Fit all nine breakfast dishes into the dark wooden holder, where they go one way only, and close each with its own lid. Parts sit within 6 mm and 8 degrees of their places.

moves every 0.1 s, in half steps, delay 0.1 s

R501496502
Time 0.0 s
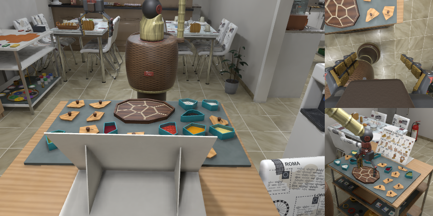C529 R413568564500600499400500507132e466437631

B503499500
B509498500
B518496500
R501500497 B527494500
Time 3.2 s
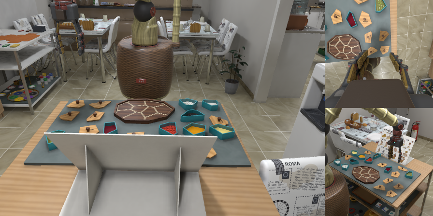C529 R402568494500600501400500506067e447445575

R498532389498498501460
R498552389498500501461
R498574389
R499586391
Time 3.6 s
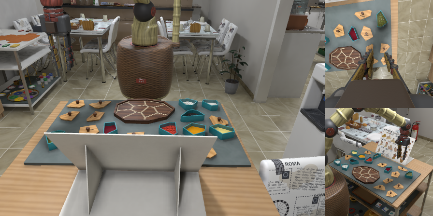C529 R401577470500600501400500506031e442457556

R499592395
R499592402496498502500
R499592415
R500592432
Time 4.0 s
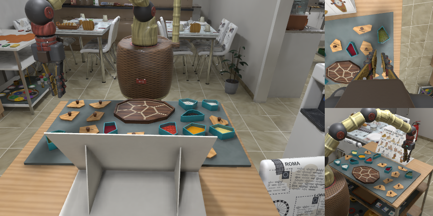C529 R401594450500600501400500506014e438478537

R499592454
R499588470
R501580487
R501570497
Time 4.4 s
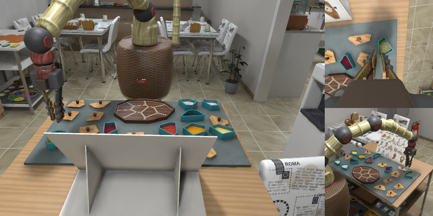C529 R401616437500600501400500505014e435497526

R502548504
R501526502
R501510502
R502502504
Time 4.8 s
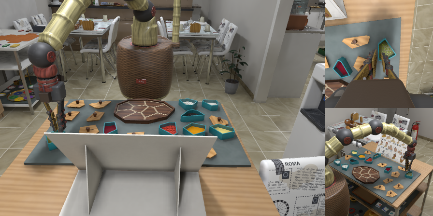C529 R401626437500600500400500505014e435504523

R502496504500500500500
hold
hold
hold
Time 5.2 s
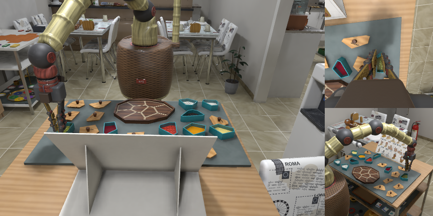C529 R401626437500600500400500505014e434505523

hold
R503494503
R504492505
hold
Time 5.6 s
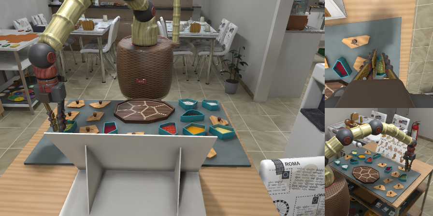C529 R401626437500600500400500505014e435504523

hold
hold
R504496509
R506496519
R511494534
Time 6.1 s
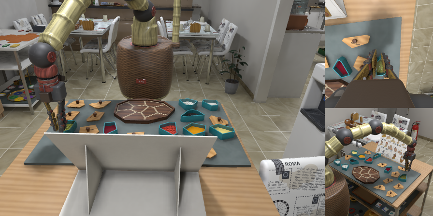C529 R401626438500600500400500505014e435503523

R515494548
R517494556
R518498560
R518502553
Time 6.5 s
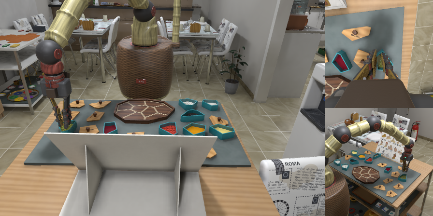C529 R403625447500600500400500505014e436496528

R514506546
R510512533
R506516517
R503514507
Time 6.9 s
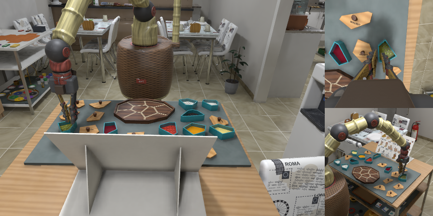C529 R406627456500600500400500505014e437490531

R502510504
hold
R503498503
hold
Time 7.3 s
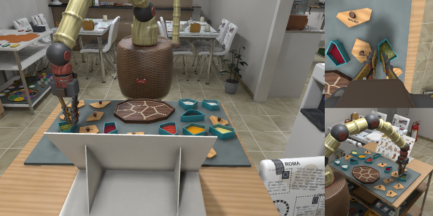C529 R406630456500600500400500505014e436492531

hold
R501502502
R501508502
R501514502
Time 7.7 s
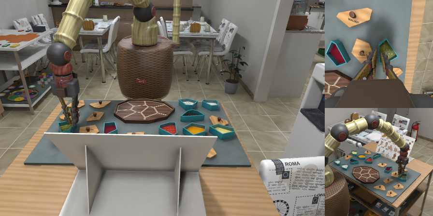C529 R406630456500600500400500505014e436492530

R503518501500502500485
R503516501
R503510501
hold
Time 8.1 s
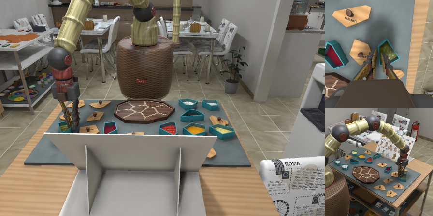C529 R406635456500600501400500506014e436495529

R502498504
hold
hold
hold
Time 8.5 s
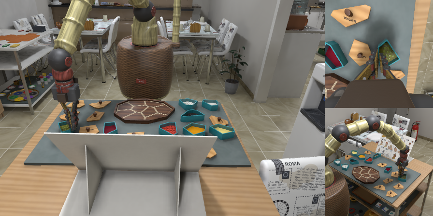C529 R406635456500600500400500506003e436496529

hold
hold
R503488501
R503478503498498501500
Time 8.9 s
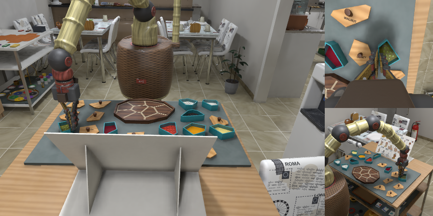C529 R406635456500600500400500506003e436496529

R510458508498490501500
R520442520500480500500
R534434531500466500500
R546440543502452499500
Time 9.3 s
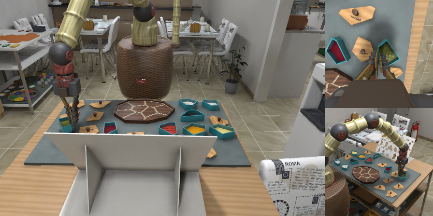C529 R407630457500600499400500501003e437489532

R561456556502436499500
R572472566502422499500
R580486574502414499500
R582492575502412499500
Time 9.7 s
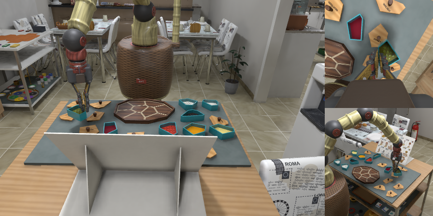C529 R420620469500600500410500455003e444476540

R583496577502410499500
R581496577502410499500
R579494576501412497500
R574496572501418497500
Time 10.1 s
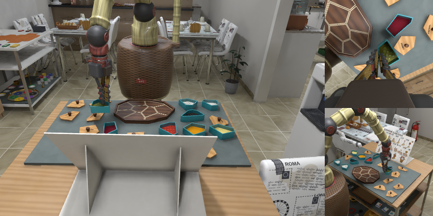C529 R437619485499600500456500410003e454467548

R563496561500430500500
R551496549500442500500
R535498534501458497500
R523502522501472497500
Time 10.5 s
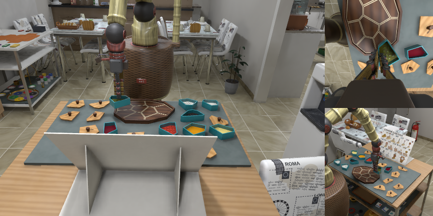C529 R451619498499600499507500400003e461462554

R511506510
R503508507500496500500
R500508504
R499506503
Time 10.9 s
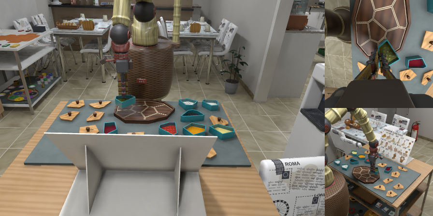C529 R454621501500600500520500402003e462462554

hold
hold
hold
hold
hold
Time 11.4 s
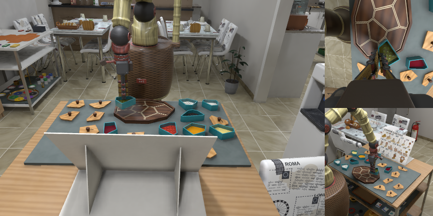C529 R454622501500600500520500402003e462463553

R496498502
hold
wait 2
R498500501
R498504501498498501500
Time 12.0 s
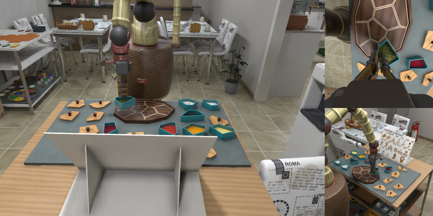C529 R454622501500600500520500402003e462463553

R498514501
R501522502
R502530504
R501530502
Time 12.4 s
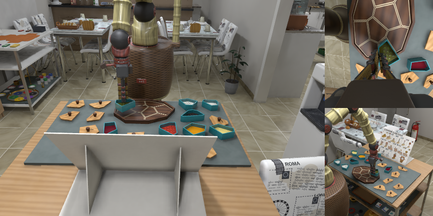C529 R454627501499600500521500402003e462465551

R499524503
R498514501
R496508502
R496504502
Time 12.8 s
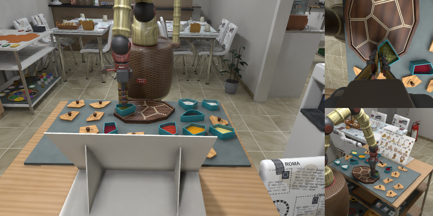C529 R454632500499600500521500402003e461469548

hold
hold
R498498501500500500510
R498498501500500500509
hold
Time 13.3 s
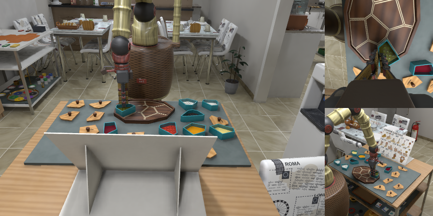C529 R454633500499600500521500402003e461470547

hold
hold
hold
hold
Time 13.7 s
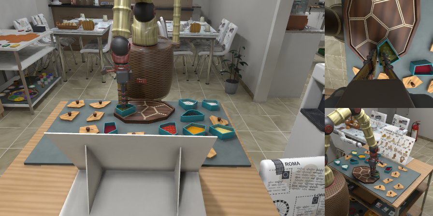C529 R454633500499600500521500402015e461470547

R499490503
R499480503
R499472503
R501470502
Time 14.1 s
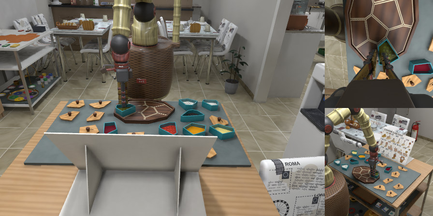C529 R454631500499600500521500402015e461469548

R510474493
R520482486500496500500
R535490475500494500500
R550496464500492500500
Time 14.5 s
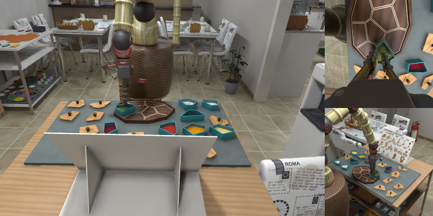C529 R457626498499600499522500403015e463466550

R566498452500488500500
R578498445500486500500
R586496439499484498500
R591496435499484498500
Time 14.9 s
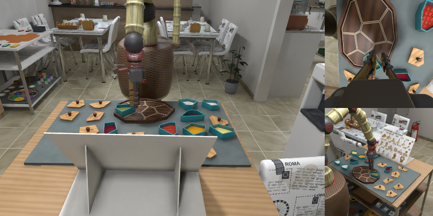C529 R472626488499600500531500405015e471469546

R591496435499484498500
R590498437499486498500
R581496441499486498500
R570498451499488498500
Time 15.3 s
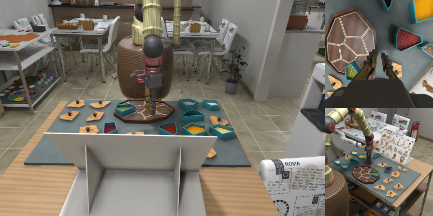C529 R491626474499600500541501409015e482474540

R554502460498490496500
R540506471499492498500
R525510482
R512514492497498499500
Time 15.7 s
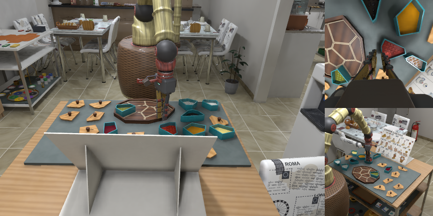C529 R503628466499600500548501412015e489480535

R502512499
R499506503
hold
hold
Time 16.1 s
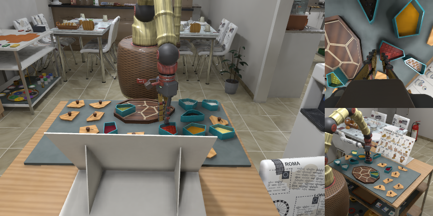C529 R504630465500600499548500412015e490482534

hold
R498502501
R500508500
R501516502
R501520502499500498485
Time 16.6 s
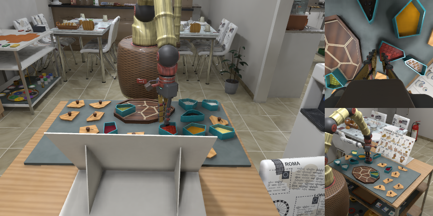C529 R504632465500600499548500412015e490483533

R499518503
R496510502500500500500
hold
hold
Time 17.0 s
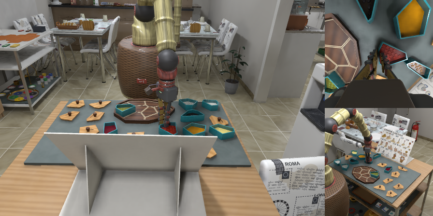C529 R504636465500600500548500412006e490486531

R499496503
hold
hold
R499488503
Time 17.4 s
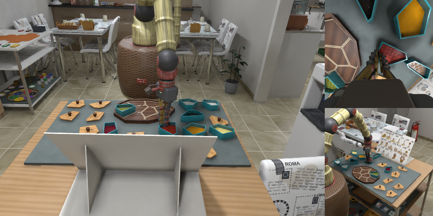C529 R504636465500600499548500412003e490486531

R499476503
R498456501500502500500
R495444504500506500500
R489438509500514500500
